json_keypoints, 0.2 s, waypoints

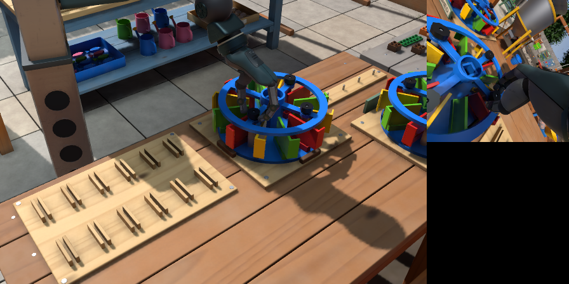R 304 -465 107, -13 -11 -99, 64 -77 0, 31, tips 15 24 124, 21 70 125, 4 70 125. Base. Camera -50 -1188 680, 26 73 -64, 94 -34 0
{"arm": {"points": [319.3, -451.9, 224.9, 287.6, -445.2, 106.6, 320.2, -484.7, 106.7], "thumb": [15.4, 23.5, 124.5], "index": [20.8, 69.6, 125.4], "middle": [4.3, 70.0, 125.2]}, "base": [0.0, 0.0, 0.000]}

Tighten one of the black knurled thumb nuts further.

{"arm": {"points": [319.3, -451.8, 224.9, 289.8, -447.9, 106.6, 317.9, -481.9, 106.6], "thumb": [15.4, 27.5, 124.5], "index": [20.8, 64.6, 125.4], "middle": [4.3, 65.0, 125.2]}}
